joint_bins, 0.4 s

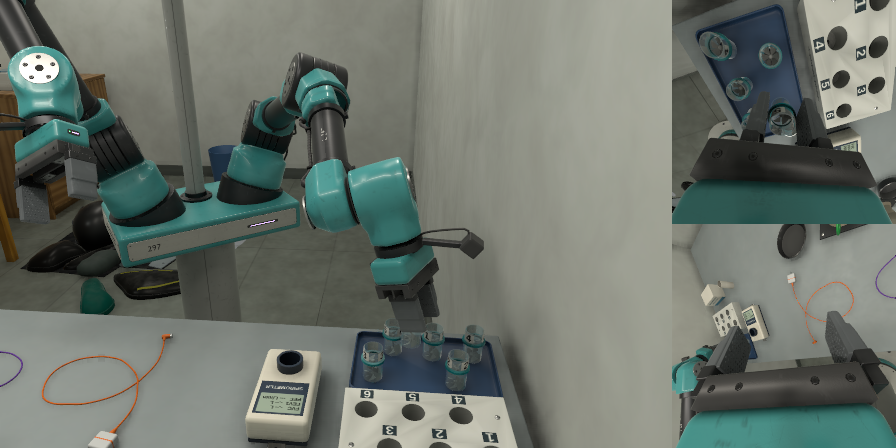R joints 6 10 129 -101 18 -44, 583 -346 285, 63 -11 -77, -65 -61 -45, 94. L joints -17 68 52 -40 56 -118, 871 68 122, 31 15 -94, 44 -90 1, 35. Camera 1348 -350 542, -79 46 -40, 51 86 0

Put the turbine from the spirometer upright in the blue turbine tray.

128 128 128 128 128 128 255 131 135 133 122 117 135 83
